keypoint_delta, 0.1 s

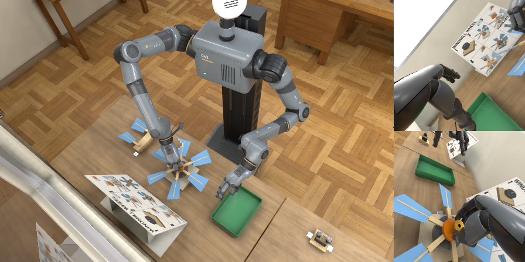R -225 1280 657, 1 100 0, 28 0 -96, 21, tips 16 28 123, 25 66 125, 6 66 125, -13 42 57. L 19 1219 482, -19 91 -36, 75 37 55, 96, tips 17 13 122, 29 -106 123, 6 -107 125, -13 -41 67. Base. Camera 1397, -8 83 55, 99 10 0

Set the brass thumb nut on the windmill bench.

R500498500505500486496500514t502516496i499492498m500491497r500499500 L500500500t500500500m500500500r500501500 B500500500
